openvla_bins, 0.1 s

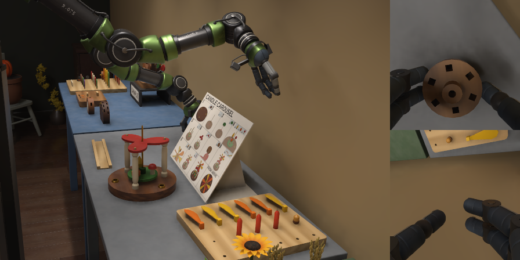R 231 -115 1304, 44 90 5, -19 4 98, 19, tips 0 -19 146, 12 18 146, -12 18 147. L 1 11 2000, 7 85 52, 91 16 -39, 52, tips 0 33 145, 12 -36 147, -12 -37 146. Base. Camera 685, 3 -95 -32

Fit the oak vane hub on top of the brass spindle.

128 128 128 128 128 128 39 128 128 128 128 128 128 128 128 128 121 124 116 128 140 132 76 128 128 128 128 128 128 128 128 128 128 128 128
